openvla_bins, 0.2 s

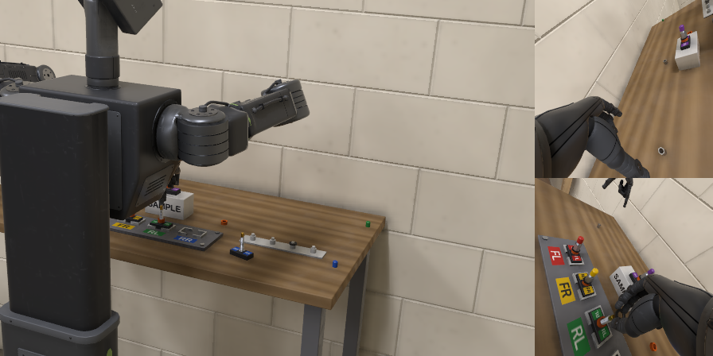R -271 50 1757, -5 95 31, -15 -32 94, 13, tips 13 25 105, 20 49 105, 6 52 105, -9 35 50, -18 34 45. L -557 -116 2014, -5 95 31, -87 11 -47, 60, tips 13 10 103, 13 -88 104, 5 -37 65, -9 -34 56, -18 -33 50. Base. Camera 1567, 5 -95 -31

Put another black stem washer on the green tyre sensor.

128 128 128 128 128 128 1 128 128 128 128 128 128 128 128 128 128 128 128 128 128 128 128 128 128 128 128 128 194 128 128 128 128 128 128 128 128 127 128 128 128 128 128 128 128 128 128
